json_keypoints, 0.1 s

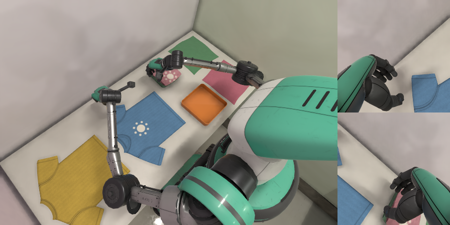R 580 -120 161, 0 -1 -100, 99 11 -1, 39, tips 15 20 124, 21 74 126, 4 74 126, -12 75 122, -27 76 109. L 620 143 158, -1 0 -100, -99 13 1, 39, tips 15 -20 124, 21 -74 125, 4 -74 125, -12 -75 122, -27 -76 109. Base. Camera 140 344 992, 26 -39 -88, -71 -69 10
{"right": {"points": [580.5, -118.8, 280.9, 550.5, -123.0, 161.1, 609.3, -116.2, 160.8], "thumb": [14.9, 20.0, 124.1], "index": [20.9, 74.2, 125.8], "middle": [4.1, 74.2, 125.5], "ring": [-12.4, 74.8, 121.8], "little": [-27.5, 76.5, 109.1]}, "left": {"points": [621.5, 142.7, 278.4, 590.7, 146.7, 158.8, 649.6, 139.3, 158.1], "thumb": [14.8, -19.7, 124.1], "index": [20.9, -74.0, 125.2], "middle": [4.1, -74.0, 124.9], "ring": [-12.4, -74.8, 121.7], "little": [-27.5, -76.5, 109.1]}, "base": [0.0, 0.0, 0.000]}

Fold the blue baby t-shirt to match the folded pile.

{"right": {"points": [577.9, -117.7, 243.0, 548.1, -122.0, 123.1, 606.9, -114.9, 122.9], "thumb": [15.1, 19.5, 124.4], "index": [20.9, 74.3, 125.8], "middle": [4.1, 74.1, 125.6], "ring": [-12.4, 74.9, 121.7]}, "left": {"points": [628.2, 128.7, 240.9, 598.3, 132.1, 121.0, 657.4, 124.1, 120.9], "thumb": [14.8, -19.9, 124.2], "index": [20.9, -73.8, 125.1], "middle": [4.1, -74.1, 124.7], "ring": [-12.4, -75.0, 121.6]}, "base": [0.1, 0.2, 0.000]}
